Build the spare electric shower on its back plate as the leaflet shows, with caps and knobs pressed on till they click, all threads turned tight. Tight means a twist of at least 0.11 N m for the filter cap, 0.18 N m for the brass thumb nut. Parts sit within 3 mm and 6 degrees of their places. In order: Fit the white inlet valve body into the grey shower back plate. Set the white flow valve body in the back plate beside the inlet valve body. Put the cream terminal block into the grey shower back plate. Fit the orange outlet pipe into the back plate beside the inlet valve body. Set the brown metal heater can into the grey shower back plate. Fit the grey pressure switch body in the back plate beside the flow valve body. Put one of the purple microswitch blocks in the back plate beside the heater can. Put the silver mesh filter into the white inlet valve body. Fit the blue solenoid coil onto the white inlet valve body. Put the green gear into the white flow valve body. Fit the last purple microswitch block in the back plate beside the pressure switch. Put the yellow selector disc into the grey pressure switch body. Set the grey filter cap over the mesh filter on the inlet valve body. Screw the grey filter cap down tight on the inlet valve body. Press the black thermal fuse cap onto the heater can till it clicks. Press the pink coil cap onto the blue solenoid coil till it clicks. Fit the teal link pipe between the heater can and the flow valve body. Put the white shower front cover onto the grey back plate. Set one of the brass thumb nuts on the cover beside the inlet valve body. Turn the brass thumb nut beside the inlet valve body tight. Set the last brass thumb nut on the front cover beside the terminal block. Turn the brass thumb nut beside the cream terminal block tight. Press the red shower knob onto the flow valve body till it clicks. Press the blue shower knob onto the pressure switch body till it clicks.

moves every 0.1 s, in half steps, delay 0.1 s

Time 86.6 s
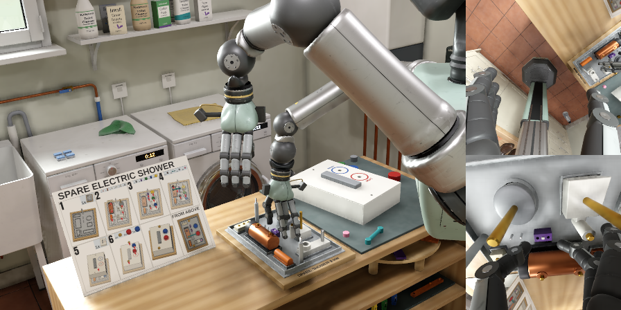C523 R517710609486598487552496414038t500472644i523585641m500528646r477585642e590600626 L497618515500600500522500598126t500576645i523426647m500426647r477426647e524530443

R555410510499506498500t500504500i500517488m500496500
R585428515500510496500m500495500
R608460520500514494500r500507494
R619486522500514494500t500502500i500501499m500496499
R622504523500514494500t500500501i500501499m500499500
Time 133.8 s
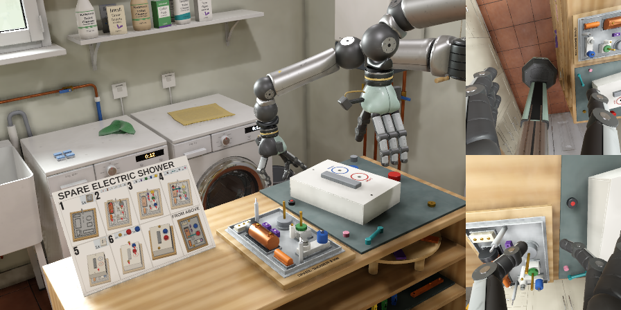C523 R523694654511599488585497553048t500467645i523603629m500532647r477602629e583594660 L572618530499600500470500595126t500576645i523426647m500426647r477426647e631530481

R550494607506500504500
R550494607506500504500i500501499
R552496611507500506500
R550496605507500506500
R550496607508500504500
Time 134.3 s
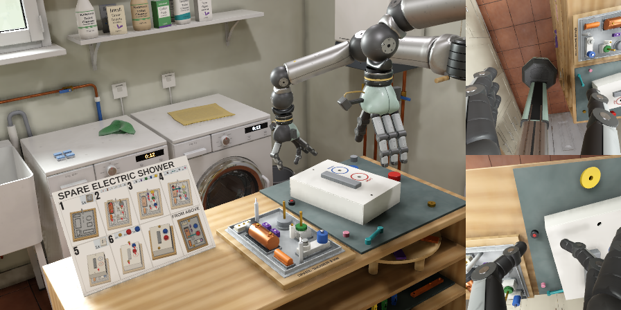C523 R535693684506600493585499553049t500466645i523601630m500533647r477602629e598593676 L572618530500600500470500595126t500576645i523426647m500426647r477426647e631530481

R547498604508500504500
R542506595507500506500
R538518584506500504500
R532528563505500502500
R520532535
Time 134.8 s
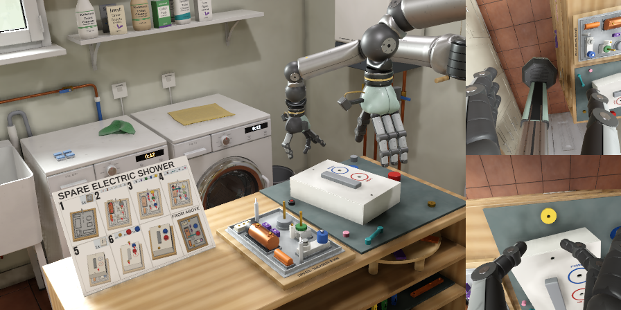C523 R545695708502600498585499553049t500466645i523602630m500533647r477602629e608594683 L572618530500600500470500595126t500576645i523426647m500426647r477426647e631530481

R509530514
R503518501
hold
R503498497501500502500
hold
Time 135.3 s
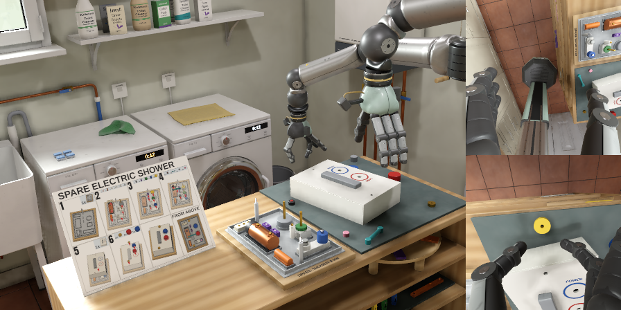C523 R547702713502600500585499553049t500466645i523602630m500533647r477602629e607597683 L571618530500600500470500595126t500576645i523426647m500426647r477426647e631530481

hold
R503496497
R503496497
R501512497
R499538496
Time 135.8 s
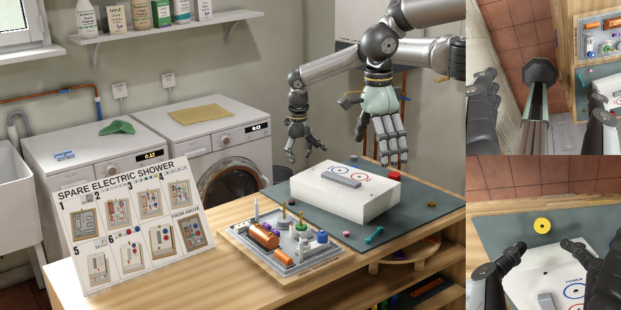C523 R547702713501600500585499553049t500466645i523602630m500533647r477602629e608597683 L572618530500600500470500595126t500576645i523426647m500426647r477426647e631530481

R499556496
R501560497
R504552499
R504542499501498502500
R504530499
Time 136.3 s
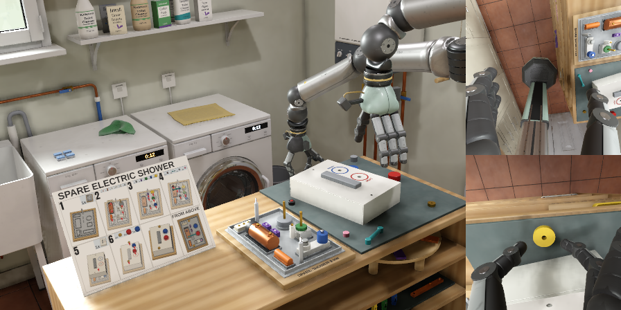C523 R547717713501600499585499553049t500466645i523602630m500533647r477602629e602604678 L571618530500600500470500595126t500576645i523426647m500426647r477426647e631530481

R506522498
R503514497t500504500i500501499m500496500
Rt500507500m500493500
Rt500506500m500490500
Rt500506500m500494500
